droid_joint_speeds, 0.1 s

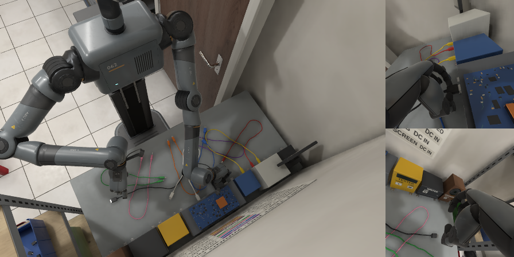R joints 21 70 -39 130 -153 92 -94, 431 -246 243, -3 -9 -100, 85 -53 2, 16, tips 17 24 108, 26 69 109, 6 44 75, -13 40 67. L joints 47 -3 -59 19 12 -76 159, 620 180 36, 31 7 -95, 24 -97 1, 6, tips 16 -31 108, 25 -61 110, 6 -45 63, -14 -43 56. Torso joints 897. Base. Camera 674 -149 1342, -26 25 -93, 53 84 7

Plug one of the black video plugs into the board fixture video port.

[0.02, -0.01, 0.01, -0.02, 0.02, 0.00, -0.02, 0.83, 0.000, 0.000, 0.000, 0.000, 0.000, 0.000, 0.000, 0.000, 0.000, 0.000, 0.000, 0.000, 0.42, 0.26, -2.57, 0.31, 2.62, 0.10, 0.37, 1.00, 0.006, -0.011, -0.003, 0.000, 0.010, -0.010, 0.000, 0.000, 0.000, 0.000, 0.000, 0.000, -0.006, -0.001, 0.000, 0.01]
